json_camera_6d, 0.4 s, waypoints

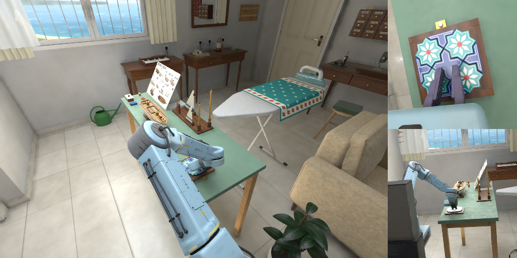R 24 180 937, -31 34 89, 86 -30 42, 16. Base. Camera 723, 0 -82 -58
{"arm": {"position": [0.024, 0.180, 0.937], "rotation": [-0.407, -0.890, 0.204, 0.859, -0.298, 0.416], "gripper": 0.016}, "base": [0.000, 0.000, 0.000]}

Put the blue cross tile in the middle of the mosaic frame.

{"arm": {"position": [0.024, 0.179, 0.937], "rotation": [-0.408, -0.890, 0.204, 0.859, -0.298, 0.417], "gripper": 0.031}, "base": [0.000, 0.000, 0.000]}
